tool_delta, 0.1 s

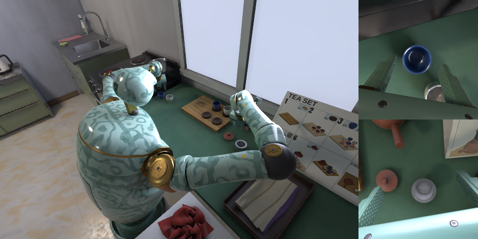R 243 612 629, 24 94 26, 73 0 -69, 110. L -220 657 1159, -5 94 33, 98 -1 18, 64. Base. Camera 1519, -8 64 77, 99 12 0

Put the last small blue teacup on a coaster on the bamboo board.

R500500500500500500500 L499500502 B500500500
